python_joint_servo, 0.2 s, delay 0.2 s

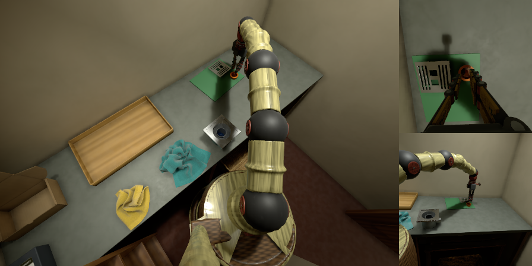R joints 10 68 8 37 0 67 -139, 862 -139 88, 1 0 -100, -78 -63 -1, 23. Torso joints 278. Base. Head -6 65. Camera 43 184 927, 41 -4 -91, -11 -99 0
arm.servo_j([0.169, 1.184, 0.136, 0.639, 0.006, 1.166, -2.422])
arm.gripper.move(0.023)
torso.move(0.278)
base.move(0.000, 0.000, 0.000)
head.move(-0.105, 1.133)

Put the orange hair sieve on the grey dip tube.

arm.servo_j([0.168, 1.184, 0.137, 0.639, 0.005, 1.164, -2.420])
